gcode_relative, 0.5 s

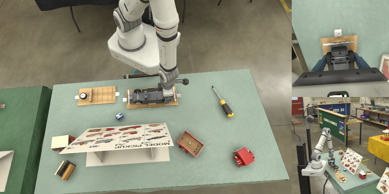R 216 315 33, 0 1 -100, 82 57 1, 84. Base. Camera 578 462 892, -31 -25 -92, -52 85 -6

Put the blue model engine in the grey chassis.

G91 G1 X0.1 Y0.2 Z18.8 A0.0 B0.0 C0.0 S90.5
